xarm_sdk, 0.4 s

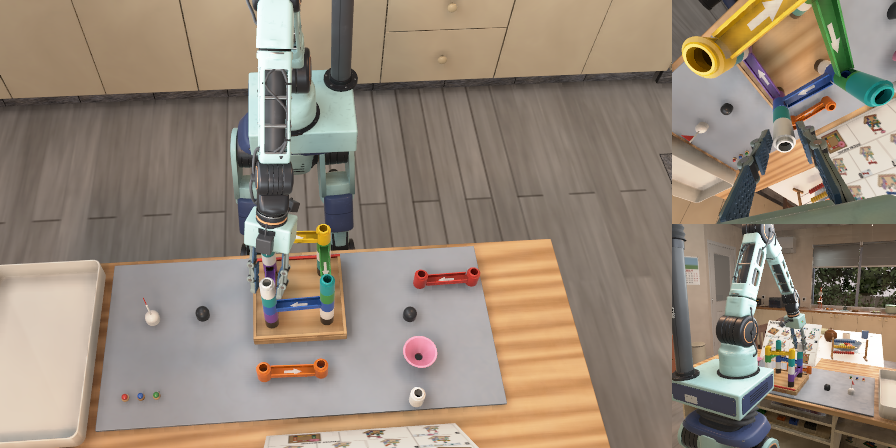R 508 -65 214, 32 -11 -94, 31 95 -1, 44. Base. Camera 1231 16 1541, -55 5 -83, 7 100 1
arm.set_servo_cartesian([508.4, -64.7, 214.5, -179.5, 19.9, 162.1])
arm.set_gripper_position(270)
base.move(0.0, 0.0, 0.0)

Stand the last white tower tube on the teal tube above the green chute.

arm.set_servo_cartesian([508.1, -64.8, 228.7, -179.5, 19.9, 162.1])
arm.set_gripper_position(271)
base.move(-0.2, 0.0, 0.0)
